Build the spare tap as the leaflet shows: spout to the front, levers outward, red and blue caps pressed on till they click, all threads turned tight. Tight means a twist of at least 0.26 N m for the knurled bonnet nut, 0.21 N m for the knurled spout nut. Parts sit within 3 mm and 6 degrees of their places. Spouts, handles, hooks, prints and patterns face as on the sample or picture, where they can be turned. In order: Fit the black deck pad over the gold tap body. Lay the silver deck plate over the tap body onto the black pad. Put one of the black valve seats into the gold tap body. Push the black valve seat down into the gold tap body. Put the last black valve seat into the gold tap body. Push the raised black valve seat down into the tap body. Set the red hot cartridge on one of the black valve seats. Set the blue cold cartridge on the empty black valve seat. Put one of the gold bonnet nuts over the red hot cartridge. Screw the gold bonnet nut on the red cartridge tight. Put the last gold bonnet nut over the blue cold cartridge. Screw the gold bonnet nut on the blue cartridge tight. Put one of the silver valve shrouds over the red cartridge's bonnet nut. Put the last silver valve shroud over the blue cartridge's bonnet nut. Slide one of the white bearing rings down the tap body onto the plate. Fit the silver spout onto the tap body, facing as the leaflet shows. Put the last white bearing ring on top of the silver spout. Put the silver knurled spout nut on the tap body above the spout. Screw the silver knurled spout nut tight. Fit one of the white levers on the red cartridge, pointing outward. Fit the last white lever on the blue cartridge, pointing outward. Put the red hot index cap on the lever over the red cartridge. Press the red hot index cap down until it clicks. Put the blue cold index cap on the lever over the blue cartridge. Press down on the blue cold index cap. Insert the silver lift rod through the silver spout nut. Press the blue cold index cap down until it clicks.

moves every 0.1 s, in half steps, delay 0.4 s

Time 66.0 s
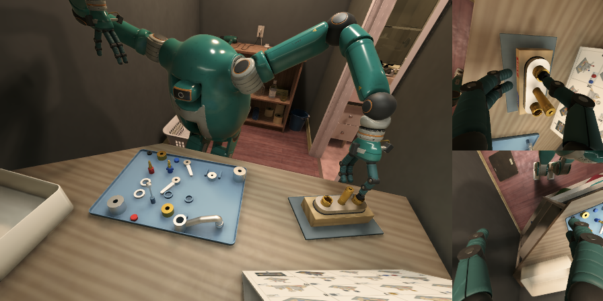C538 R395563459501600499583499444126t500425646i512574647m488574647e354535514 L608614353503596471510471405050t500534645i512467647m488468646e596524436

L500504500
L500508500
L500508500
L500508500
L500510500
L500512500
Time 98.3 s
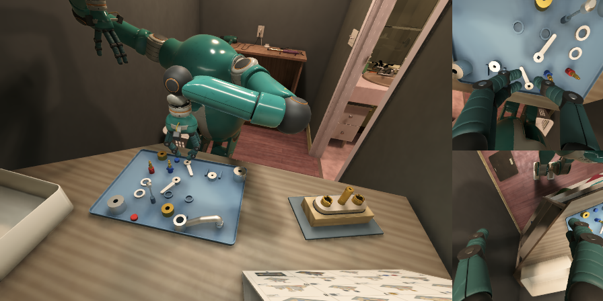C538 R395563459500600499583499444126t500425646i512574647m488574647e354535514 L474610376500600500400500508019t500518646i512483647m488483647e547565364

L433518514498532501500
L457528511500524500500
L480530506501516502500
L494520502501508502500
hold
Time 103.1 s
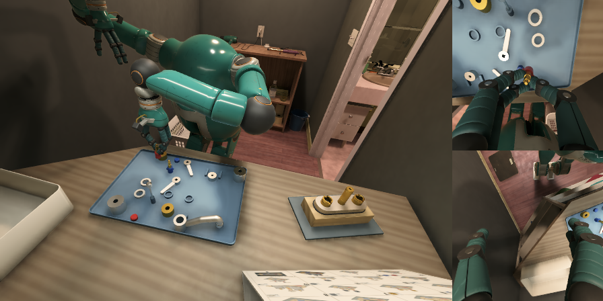C538 R395563460501600499583499444126t500425646i512574647m488574647e354535514 L457608380500600500405500531000t500510645i512489648m488497645e529564361

L581490479502462499500t500497499i500507497
L582492480502462499500
L582490480502462499500
L581490479502462499500
L581490479502462496500
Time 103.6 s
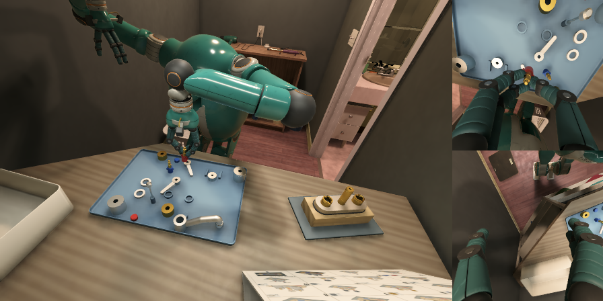C538 R395563460501600499583499444126t500425646i512574647m488574647e354535514 L480605375500600502400500495000t500510645i512489648m488497645e554559366

L580490480502462496500
L580490480501462497500
L582490480502462499500
L582490480502462499500
L582488480501462497500
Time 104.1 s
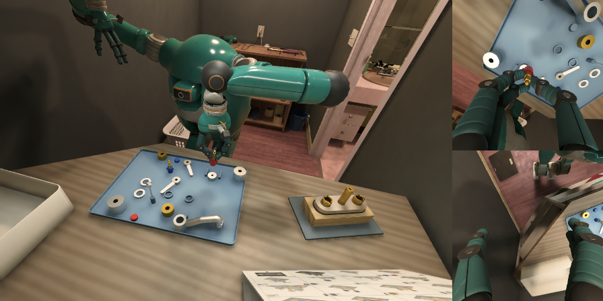C538 R395563460501600499583499444126t500425646i512574647m488574647e354535514 L502603369500600503409501460000t500510646i512489647m488497645e576550380

L582490480501462497500e527464564
L581490479501462497500e523472559
L581490479501462497500
L582490480501462497500
L581490481501462497500
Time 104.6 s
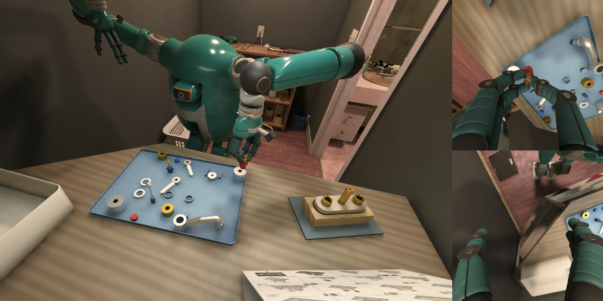C538 R395563460501600499583499444126t500425646i512574647m488574647e354535514 L525600364500600505429503430000t500510646i512489647m488497645e589536399

L581490481501462497500
L581490479501462497500
L581490479502462496500
L580490480502462496500e504496514
L581490481501462497500
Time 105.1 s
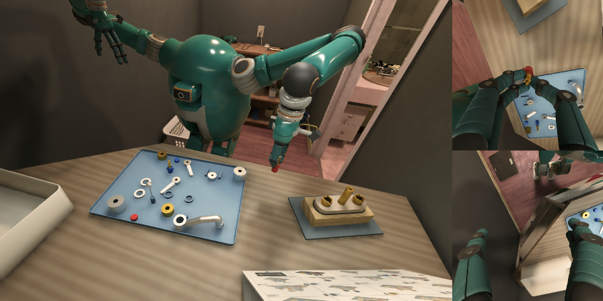C538 R395563460501600499583499444126t500425646i512574647m488574647e354535514 L547597358500600506459505409000t500510646i512489647m488497645e593529413

L582490480501462497500
L582490480502462496500
L581490481501462494500
L580490480500462496500
L580490480500462496500
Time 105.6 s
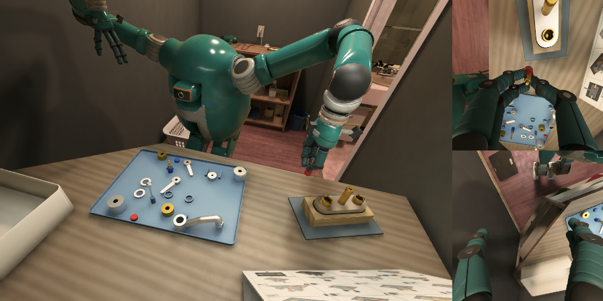C538 R395562459501600499583499444126t500425646i512574647m488574647e354535514 L569595353500600507494507400000t500510646i512489647m488497645e594526419

L581490481502462496500
L580494480502462496500
L571514481501462494500
L555536486501466494500
L531556492501478497500
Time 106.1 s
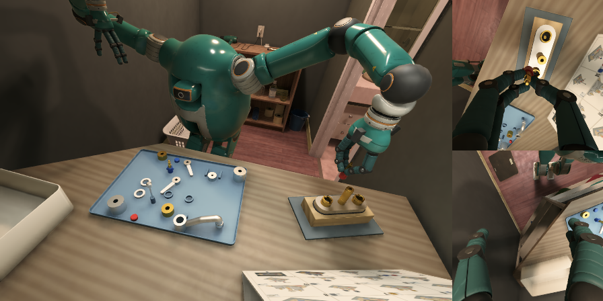C538 R395563460501600499583499444126t500425646i512574647m488574647e354535514 L591592347500600508530508405000t500510646i512489647m488497645e593526417

L512564497499490498500e505518490
L500554500
L497536499
L500516500
L500506500
